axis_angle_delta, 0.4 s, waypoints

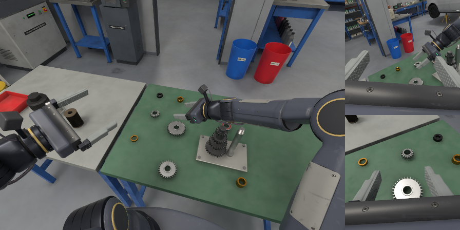R 535 108 167, 30 79 -54, 93 -36 -1, 73. L 278 278 393, 89 -45 -7, -45 -84 -30, 110. Base. Camera 47 21 700, 64 17 -75, 26 -97 0

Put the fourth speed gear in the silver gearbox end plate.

right position: 6.1 12.5 -8.9; rotation: -0.95 0.31 0.09 11.5
left position: 0.0 0.1 0.0; rotation: -0.07 -0.71 -0.70 0.1
base: 0.0 0.0 0.0
